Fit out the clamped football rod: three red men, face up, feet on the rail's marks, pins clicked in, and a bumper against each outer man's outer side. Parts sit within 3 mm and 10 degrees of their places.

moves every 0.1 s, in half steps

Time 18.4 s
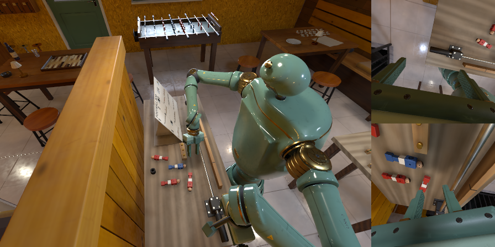C548 R505708374500589455582526550040e511640472 L530652277500600500484500599110e586625241

R384500474537442526500
R377500499535440522500
R374500520534440518500
R377500536534440515500
R394504545530446510500
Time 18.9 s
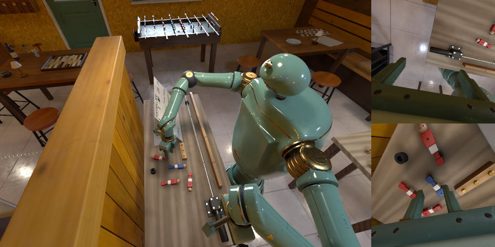C548 R471708377500599487536512593040e503629446 L530652277500600500484500599110e586625241

R415510548525454507500
R441532541518466503500
R464550529513478502500
R482548516
R495536507
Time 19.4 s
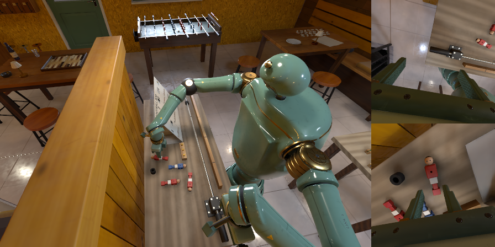C548 R459717384500600500513500599040e503633435 L530652277500600500484500599110e586625241

R500518503
R503506503500500500500
hold
hold
R498506501
R500514503
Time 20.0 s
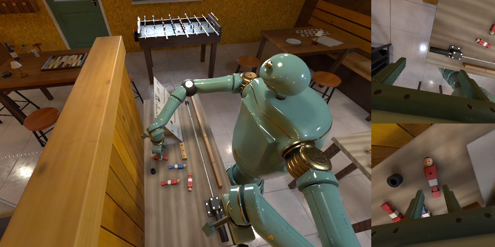C548 R459720385500600500513500599040e503635435 L530652277500600500484500599110e586625241

R500526503
R500538503
R500542500
R500540500
R500530500
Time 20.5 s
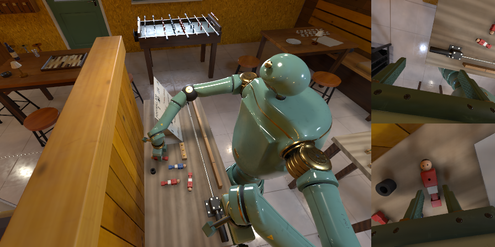C548 R459730385500600500513500599040e504642432 L530652277500600500484500599110e586625241

R500518500
R501506502
hold
hold
R500500500500498500460
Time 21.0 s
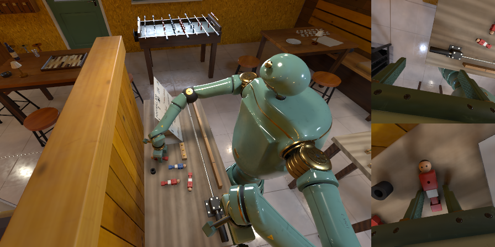C548 R459732385500600500513500599040e504644432 L530652277500600500484500599110e586625241

hold
hold
hold
hold
hold
R500480500
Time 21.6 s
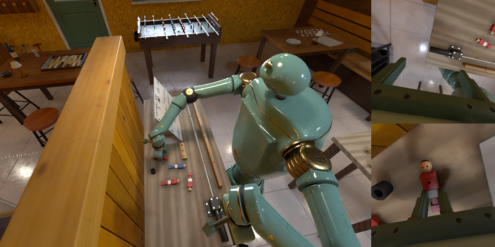C548 R459732385500600500512500599020e504644431 L530652277500600500484500599110e586625241

R501458502
R503430500
R507406499
R521404497
R543418494
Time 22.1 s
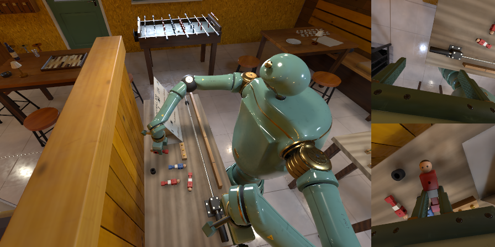C548 R462710384499600500512500599020e503630438 L530652277500600500484500599110e586625241

R575448495502496499500
R602476501502494499500
R616492520500494497500
R620500543500496497500
R613502571500496497500e520476578
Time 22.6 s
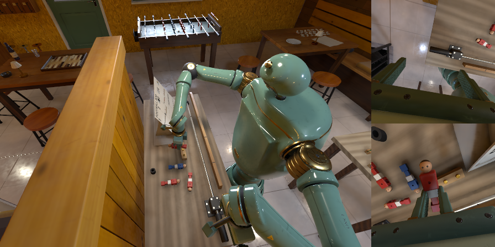C548 R491705390499600500508500600020e505620452 L530652277500600500484500599110e586625241

R597500593500494497500e529478591
R576500611500494497500
R560502623503494497500
R546502628503494497500e573520625
R534500633502494499500e597542635
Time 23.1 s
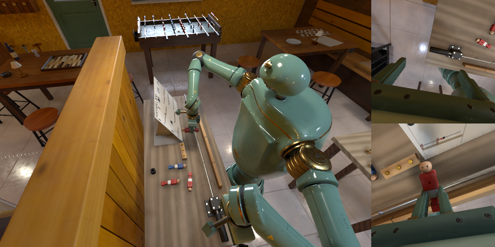C548 R508705422500600499502501600020e519619483 L530652277500600500484500599110e586626241

R525500635502494499500e618550628
R518502636502494499500e629546608
R511502637502494499500e635542584
R505500636502494499500
R499500639502494499500
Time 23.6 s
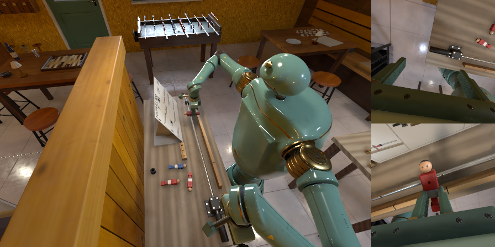C548 R511705459501600498496502600020e555631511 L530652277500600500484500599110e586625241

R495502637503494500500
R492502637503494500500
R491500638502494499500
R488500638502494499500
R485500638503494500500
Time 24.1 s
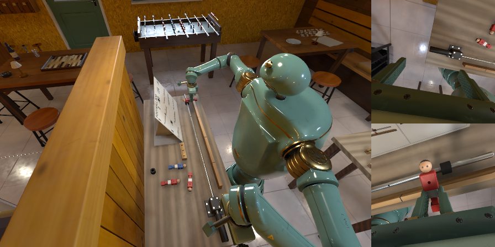C548 R509705493501600498491502600020e576636515 L530652277500600500484500599110e586625241

R481500636503494500500e507502499
R483500635503496500500e492502499
R480502626503496500500e477496499
R483508614503494500500
R486522587
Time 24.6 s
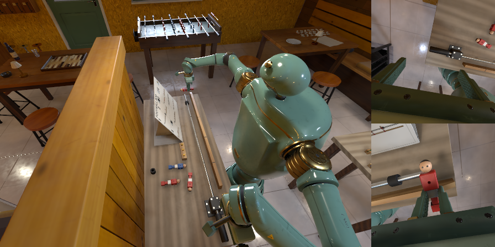C548 R504707530502600499485501599020e572635515 L530652277500600500484500599110e586625241

R490538559
R496548532
R499550514
R500542503
R500532500
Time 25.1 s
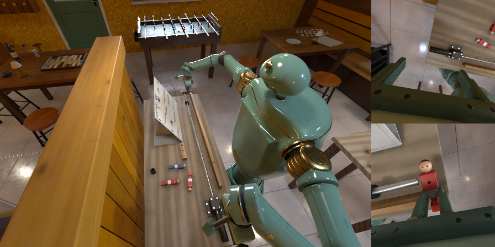C548 R503719536502600500485500599020e564634513 L530652277500600500484500599110e586625241

R501518502
hold
hold
hold
hold
R500498494500498500500
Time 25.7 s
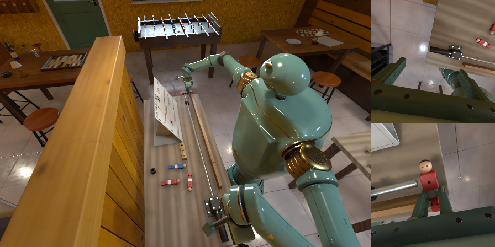C548 R503721536502600500485500599020e563635513 L530652277500600500484500599110e586625241

R501500492499498498500
R502500490
R502500490
R502498490
R503498492
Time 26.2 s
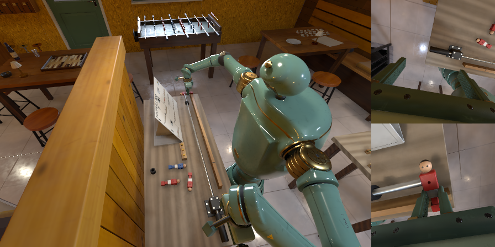C548 R503721533502600500484501599020e564635513 L530652277500600500484500599110e586625241

R504500489
R502500490
R502498490
R502498490
R502498490
